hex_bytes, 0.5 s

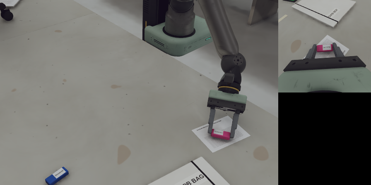R 251 668 670, -23 61 -76, -96 0 29, 55. Base. Camera 693, 0 61 79, 100 -1 0

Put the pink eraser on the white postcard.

7C27FF84A800800800603800800800
